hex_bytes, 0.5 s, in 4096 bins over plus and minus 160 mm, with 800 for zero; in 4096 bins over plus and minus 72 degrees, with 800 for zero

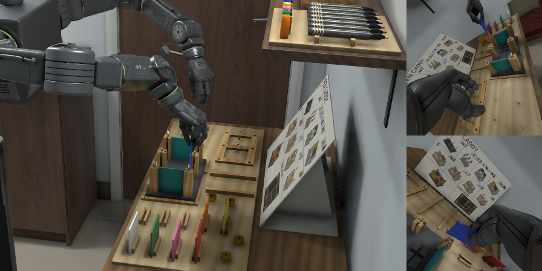R 1 684 1355, 1 100 0, 99 -1 -14, 0, tips 12 31 104, 19 43 106, 5 45 104, -8 34 48, -18 34 44. L 12 707 1692, 0 100 0, -52 0 85, 32, tips 13 -17 104, 20 -61 105, 5 -62 106, -9 -34 55, -18 -32 50. Base. Camera 868, 2 44 90, 100 -4 0

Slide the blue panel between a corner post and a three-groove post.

D747C38277E3802805FF380080080080080080080080080080380E7F48008008007F880B802800800800998800800800800800800800800800800800800800800800800800800
